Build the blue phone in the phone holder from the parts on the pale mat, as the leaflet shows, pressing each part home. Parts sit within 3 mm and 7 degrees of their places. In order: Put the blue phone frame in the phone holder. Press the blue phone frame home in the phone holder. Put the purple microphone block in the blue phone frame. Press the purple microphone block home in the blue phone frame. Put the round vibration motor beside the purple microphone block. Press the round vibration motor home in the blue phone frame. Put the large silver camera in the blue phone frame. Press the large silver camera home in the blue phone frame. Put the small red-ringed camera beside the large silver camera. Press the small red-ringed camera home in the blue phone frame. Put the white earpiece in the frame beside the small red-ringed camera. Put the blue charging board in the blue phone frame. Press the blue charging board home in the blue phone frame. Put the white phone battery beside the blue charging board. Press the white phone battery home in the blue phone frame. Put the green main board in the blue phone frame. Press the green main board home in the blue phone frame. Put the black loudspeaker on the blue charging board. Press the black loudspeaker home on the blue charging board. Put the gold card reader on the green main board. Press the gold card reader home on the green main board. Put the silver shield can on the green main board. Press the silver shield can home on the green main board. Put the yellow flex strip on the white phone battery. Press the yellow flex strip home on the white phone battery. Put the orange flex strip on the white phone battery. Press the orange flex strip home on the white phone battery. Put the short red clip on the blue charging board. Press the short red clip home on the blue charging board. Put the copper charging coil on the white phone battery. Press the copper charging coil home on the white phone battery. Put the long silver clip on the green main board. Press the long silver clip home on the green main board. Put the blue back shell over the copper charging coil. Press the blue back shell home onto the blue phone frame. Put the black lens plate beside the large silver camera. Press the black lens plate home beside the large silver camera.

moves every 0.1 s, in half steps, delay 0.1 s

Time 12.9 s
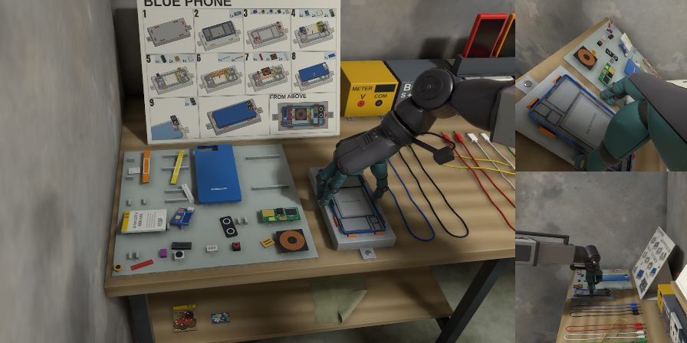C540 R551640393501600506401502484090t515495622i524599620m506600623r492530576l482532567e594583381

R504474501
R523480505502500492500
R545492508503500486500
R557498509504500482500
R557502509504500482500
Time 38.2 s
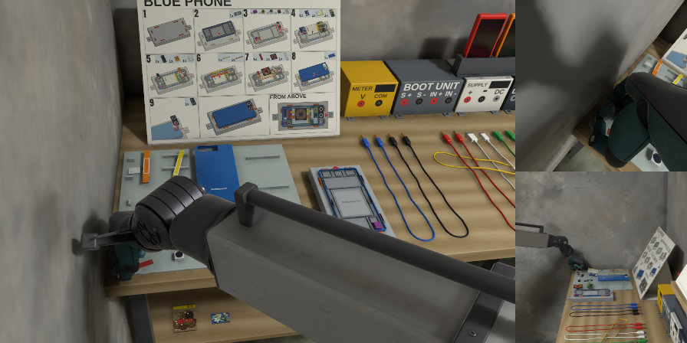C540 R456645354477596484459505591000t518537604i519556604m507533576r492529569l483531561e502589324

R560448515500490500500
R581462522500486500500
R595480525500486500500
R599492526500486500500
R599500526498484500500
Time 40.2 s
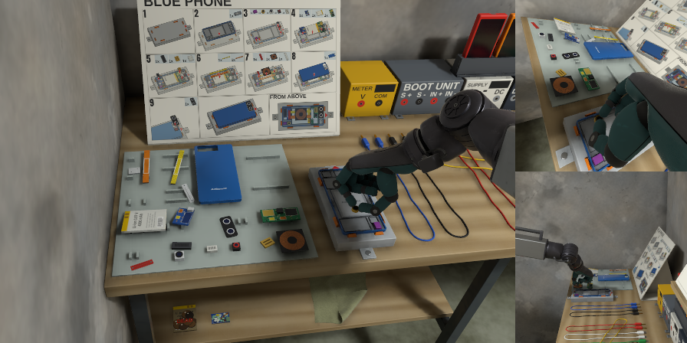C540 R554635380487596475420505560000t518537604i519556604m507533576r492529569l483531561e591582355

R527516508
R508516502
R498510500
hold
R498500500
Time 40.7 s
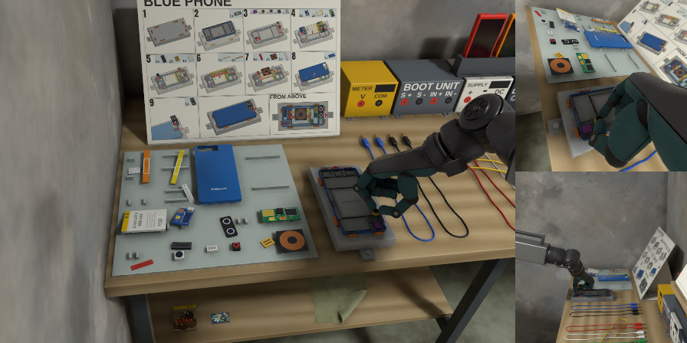C540 R560639381488596475419505558000t518537604i519557604m507533576r492529569l483531561e594584357

hold
hold
R500504502502500500500
R502510502504500501500
R502514500505500503500
R500514500505502503500
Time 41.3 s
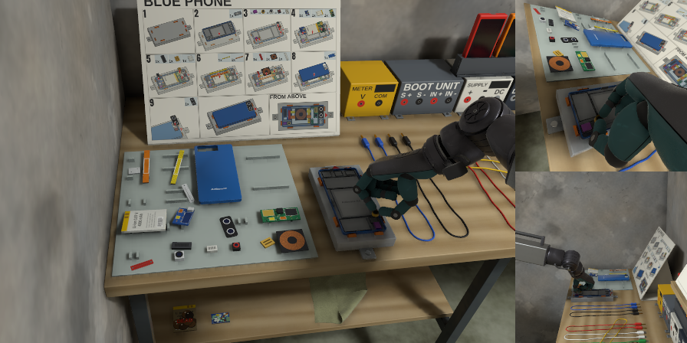C540 R560641382487596477418503558000t518537604i519557604m507533576r492529569l483531561e595586356

R500512500
R498508500
R498506500
R498506500
R498504498
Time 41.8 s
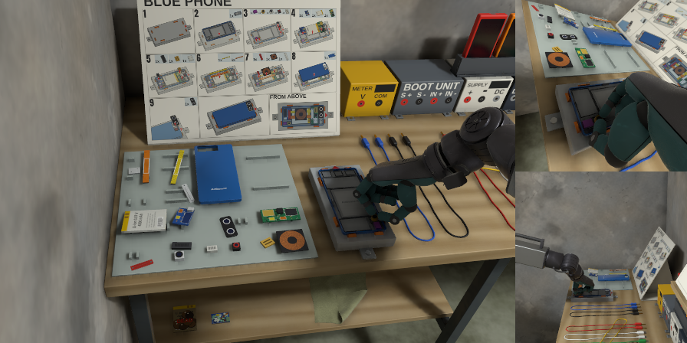C540 R560643382486597478419501559000t518537604i519557604m507533576r492529569l483531561e596588356

hold
R498500500
R497500503
hold
R498498500
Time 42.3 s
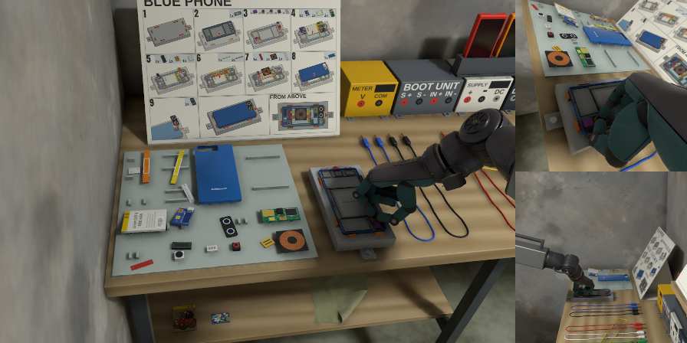C540 R560644382486597478419501559000t518537604i519557604m507533576r492529569l483531561e595589356

R498498498
Rt500502499
Rt500501499i500499499r500500499
Rt500499500i500501500r500500501
Rr499500500
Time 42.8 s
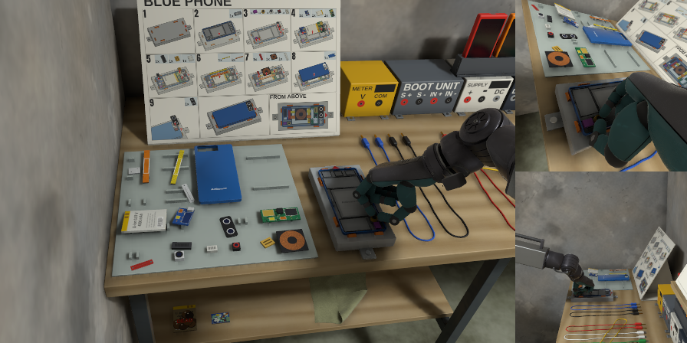C540 R560643382486597478419501559000t518537604i519557604m507533576r492529569l483531561e596588356

Rt500498500i500501500r500500499
Rt500496501i499504501m500501503r500501503l500500503
Rt500498500i499504500m500502505l500500505
Rm500503505
Rm500501503r499501503
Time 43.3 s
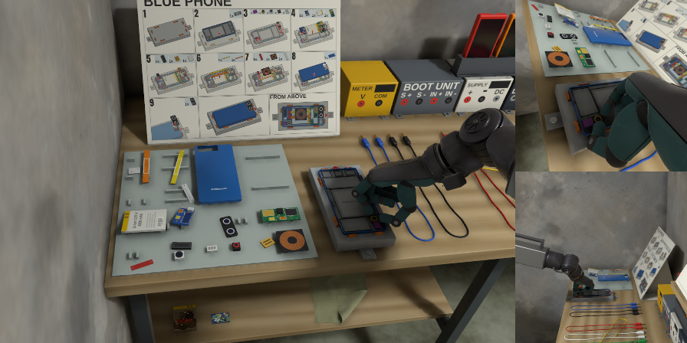C540 R560643382486597478419501559000t518534604i518561605m507535581r492530573l483531565e596588356

Rm500501503r499501503l500501502
Rr500501503l500501502
Rm499501503r500501503l500501502
Rr500500502l500501502
R498498500m500501502l500501504
R498492500m500500502
R498488498500500498500l500500502
R501490496505498487500
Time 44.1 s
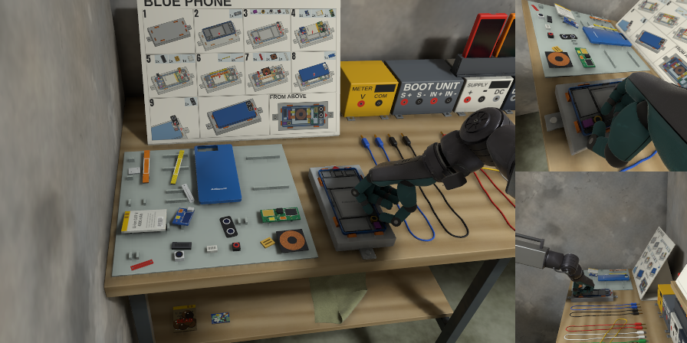C540 R560642382486597478419502559000t518534604i518562604m506536585r491531578l482532570e595587355

R504494493510498474500m500500501
R506498491514498466500
R506500491513498468500
R503502497509498479500
R500506500
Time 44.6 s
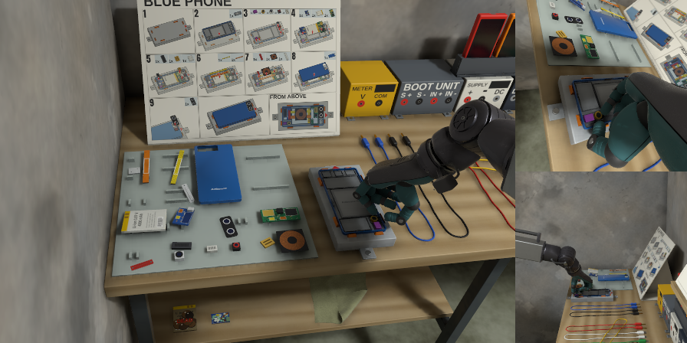C540 R563642380509599488420514558000t518534604i518562604m506536586r491531579l482532570e588582350

R500508500
R498508500
R498504500
hold
R500502500i500500501
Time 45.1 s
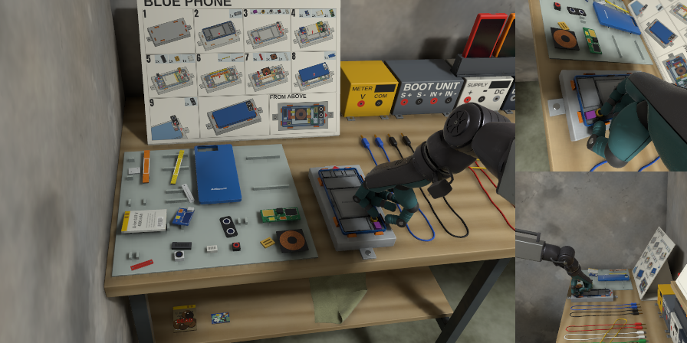C540 R563643381510599488420515558000t518534604i519560604m506536586r491531579l482532570e588583350

hold
R500504500
hold
R498504498i499502502
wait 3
Ri499503502
Ri499503503
Ri499504503
R498498500t500498500i499507503
R498488500
R488476497500496500500i499507503
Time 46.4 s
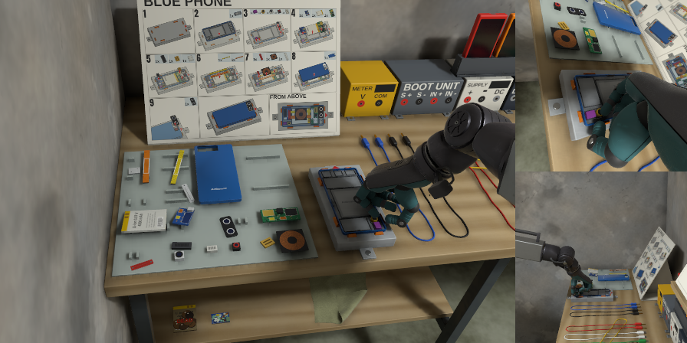C540 R563642381510599488420515558001t518533604i518563605m506536587r491531579l482532570e588582350

R471464493498492502500i499501500
R443466489498486502500i500498498
R418480484497478503500i501497498
R400494480497474505500
R394498479496472507500
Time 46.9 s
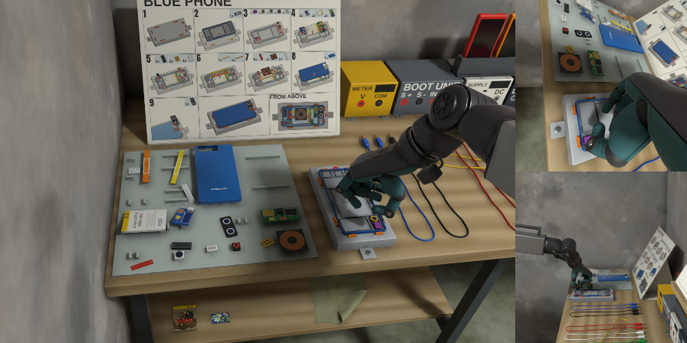C540 R550636378510599488413515547003t518532604i518565605m506536587r491531579l482532570e576577351

R394500480496472507500i500499500
R394500480496472507500
R392500480496474507500
R392500478495474505500
R392500478495472505500
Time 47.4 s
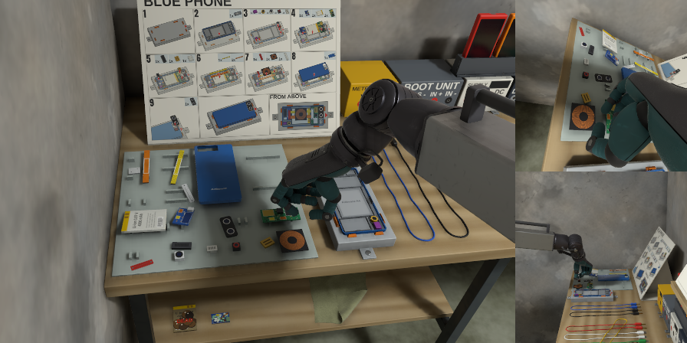C540 R522636372508599487403511523003t518532604i518564605m506536587r491531579l482532570e554579354

R394500480494472507500
R394500480494472507500
R394500480495472505500
R396500481495474505500
R398500481495474505500
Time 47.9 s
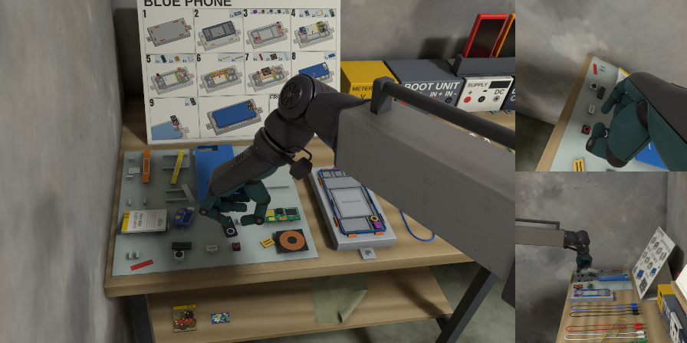C540 R497636367508598485400508500003t518532604i518564605m506536587r491531579l482532570e534580358

R413506485495478505500
R435518488495484503500
R462524494498492502500
R484524497
R496516499500500502500
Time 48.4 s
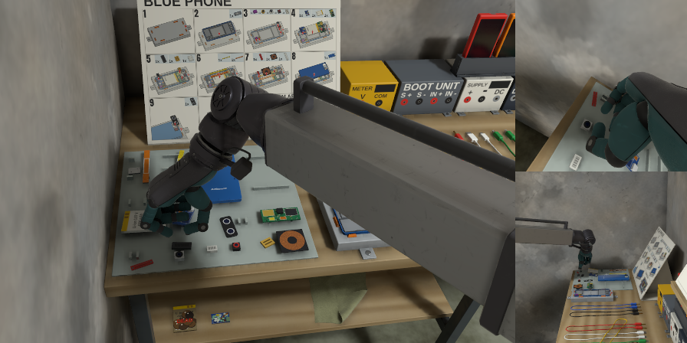C540 R477639363509598482402506482003t518532604i518564605m506536587r491531579l482532570e515585362

R500508500
hold
hold
R500502500
R501510496
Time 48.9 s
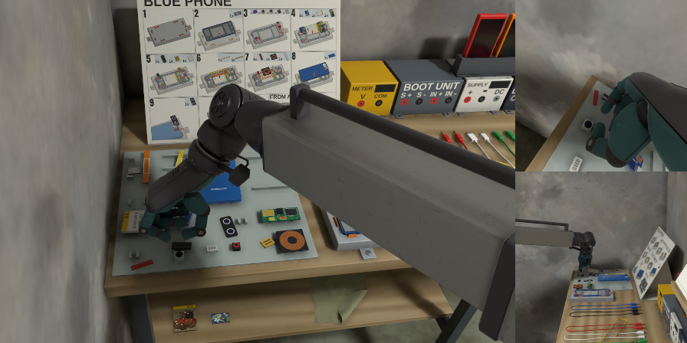C540 R477641363508598482402505482003t518532604i518564605m506536587r491531579l482532570e515586362

R502520492
R503524488
R502522490
R501520494
R500516498
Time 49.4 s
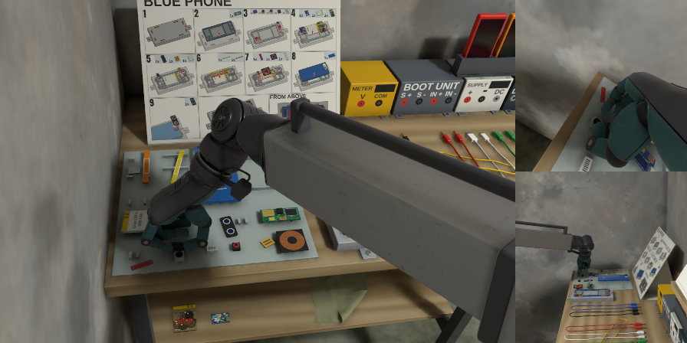C540 R478647361508598482402505482003t518532604i518564605m506536587r491531579l482532570e516591360

R498512500
R498508500
hold
hold
Rt500501500i500498499
Rt500504500i500495499
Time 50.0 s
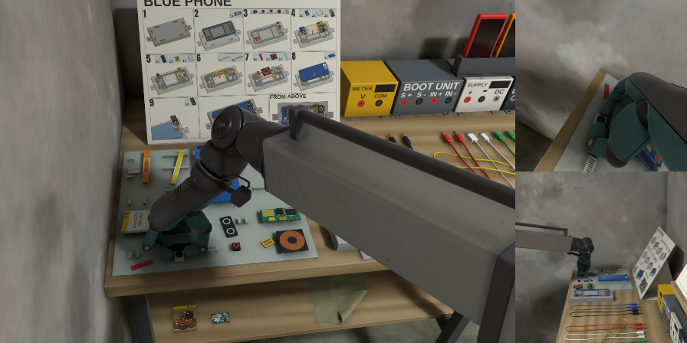C540 R478648361508598482402505482002t518532604i518563605m506536587r491531579l482532570e516592360

Rt500504500
Rt500504500i501496499
Ri501496499
Rt500499499i500498499m500500499r500500499
Rt500501498i500497498m500498496r500499496l501499497
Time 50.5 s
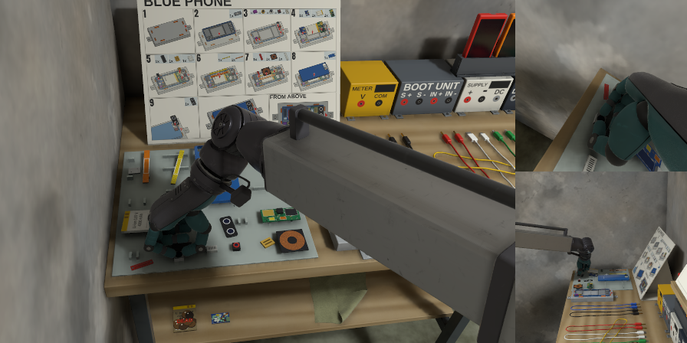C540 R478648361508598482402505482000t517535604i519559604m506536586r491531578l482532570e516592360

Rl501499496
Rt501504498i501497498m500498496r500499496
Rm500498496r500499496l501499496
Rt500503498m500498496r500499496
R500498500m500499496r500499496l501500497
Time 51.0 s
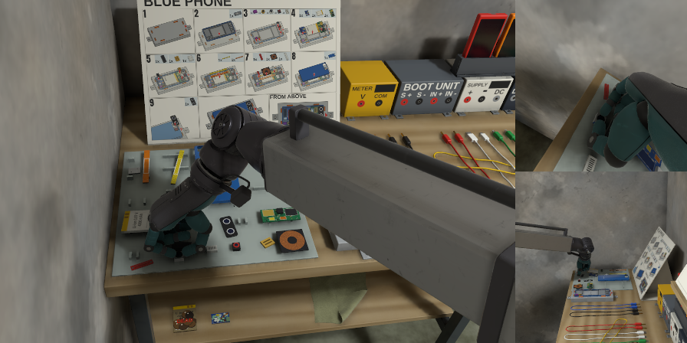C540 R478648361508598482402505482000t518536604i519559604m506533580r492530573l483531564e516592360

R500490500r500499496
R500478500500502500500
R507458506500506500500m500500498r500500497l500500499
R518446512500512500500
R532450523500522500500
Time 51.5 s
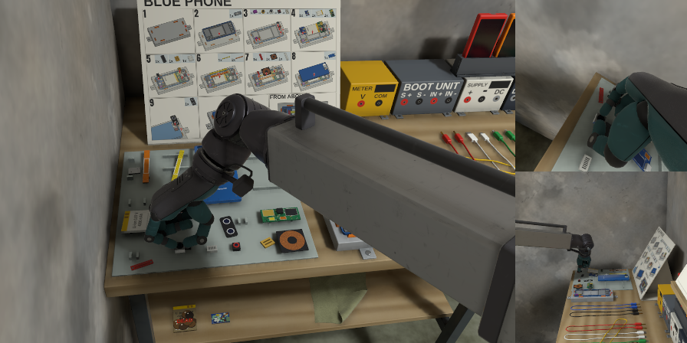C540 R480641362507598482401505487000t518536604i519559604m507533576r492529569l483531561e518585360

R542462532500530498500
R549480538500534498500
R551492538500536500500
R553500538500536500500
R553502538500536500500
